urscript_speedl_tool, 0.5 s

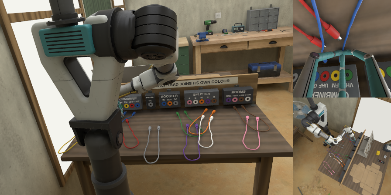R -223 601 1153, 19 82 54, -68 -29 68, 0, tips 0 -5 201, 5 4 201, -5 4 201. Base. Camera 616, -5 40 92, 99 11 0

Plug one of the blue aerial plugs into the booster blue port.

speedl(in_tool([0.113, 0.042, -0.053, 0.00, 0.00, 0.00]), a=5)
rq_move(233)
set_thumb([0.000, 0.022, -0.010])
set_index([-0.026, -0.014, -0.015])
set_middle([0.026, -0.015, -0.015])
set_base([0.000, 0.000, 0.000])
